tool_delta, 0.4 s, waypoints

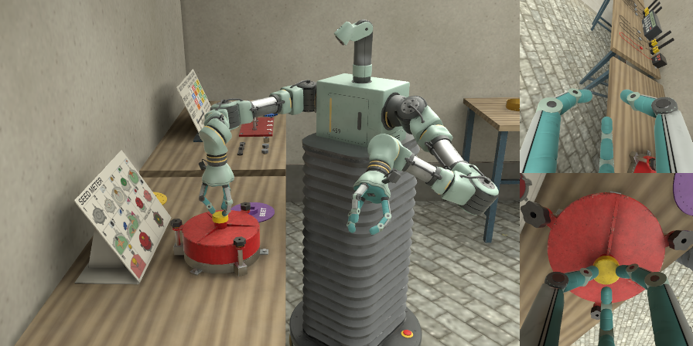R -142 689 1460, 0 100 0, 99 0 11, 31, tips 0 -22 147, 21 12 146, -22 13 146. L 234 610 1177, -39 58 -72, -49 -79 -37, 48, tips 0 32 147, 28 -16 147, -28 -15 147. Base. Camera 844, -1 37 93, 100 3 0

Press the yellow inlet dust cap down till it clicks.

R500500500500500500486t500508500i494496500m506497500 L499500500501499499501i500500500m500500500 B500500500
